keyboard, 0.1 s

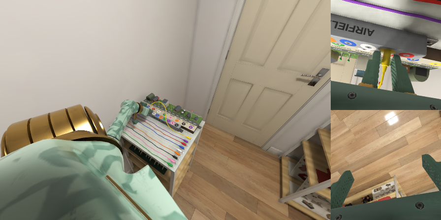R 449 200 -228, 0 100 0, -64 0 77, 110. L -110 567 624, 43 68 60, -82 0 58, 18. Base. Head 50 42. Camera 621, 0 67 74, 100 0 0

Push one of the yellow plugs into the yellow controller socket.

L> z7
